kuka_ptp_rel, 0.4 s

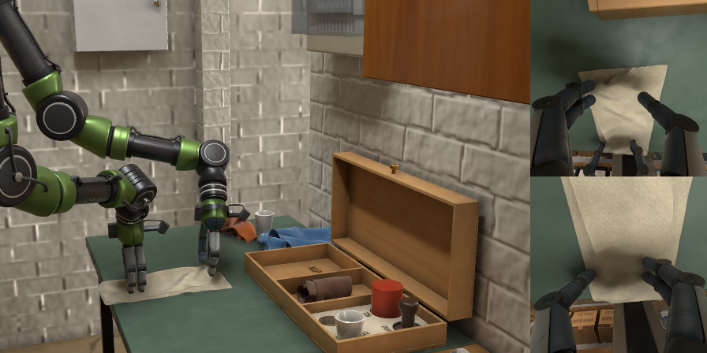R joints -38 -4 84 35 -59 116, 352 60 18, 0 -2 -100, 0 -100 2, 64, tips 0 -41 146, 12 40 147, -12 40 146. L joints -13 19 58 39 -81 89, 526 47 38, -9 4 -100, -15 -99 -3, 59, tips 0 36 146, 12 -40 147, -12 -40 147. Torso joints 772. Base. Camera 109 -1396 586, 35 91 -23, 93 -36 0

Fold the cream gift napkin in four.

R: GRIP(65.1)
L: PTP_REL {A1 -0.07, A2 1.43, A3 -5.05, A4 0.44, A5 2.84, A6 -2.30}
L: GRIP(58.1)
